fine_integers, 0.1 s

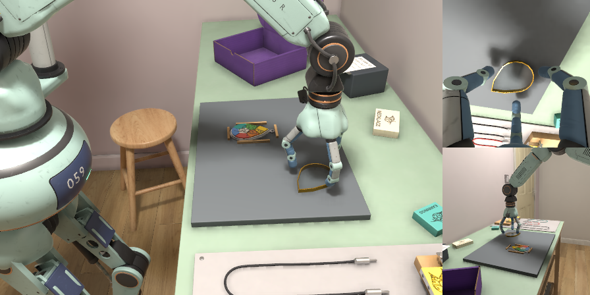R 579 95 49, 1 0 -100, 100 -4 1, 85, tips 0 -50 147, 44 25 146, -43 25 146. Base. Camera 559 -568 570, -22 78 -59, 97 23 -6
57895,9521,4895,22617,21720,200,8463,0,-5050,14680,4357,2520,14646,-4324,2533,14615,0,0,0

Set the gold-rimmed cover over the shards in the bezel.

57813,9601,4836,22633,21777,48,8564,0,-5058,14677,4323,2557,14624,-4352,2555,14617,3,0,0
